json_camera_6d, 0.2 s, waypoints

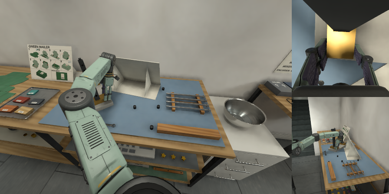R -277 -10 755, -25 84 48, -62 -52 59, 54. Base. Camera 557, 0 -75 -66
{"arm": {"position": [-0.277, -0.010, 0.755], "rotation": [-0.744, 0.150, -0.651, -0.621, -0.517, 0.589], "gripper": 0.054}, "base": [0.000, 0.000, 0.000]}

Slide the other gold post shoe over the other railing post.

{"arm": {"position": [-0.268, 0.000, 0.744], "rotation": [-0.696, 0.190, -0.692, -0.680, -0.483, 0.552], "gripper": 0.044}, "base": [0.000, 0.000, 0.000]}
